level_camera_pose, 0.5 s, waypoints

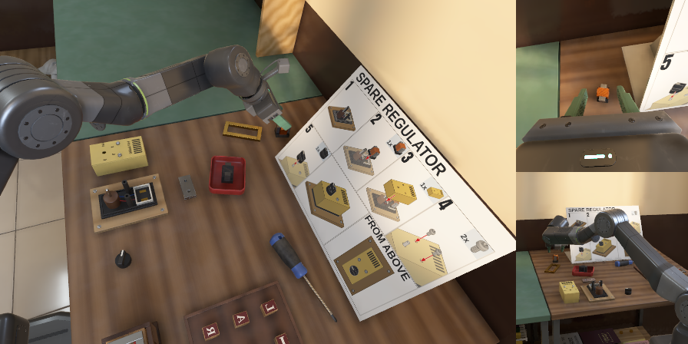R 132 553 582, 64 74 20, 30 0 -95, 55. Camera 1363, 10 81 58, 99 -12 0
R533638396564574520530500405055

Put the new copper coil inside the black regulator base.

R536648396564575518528500404055
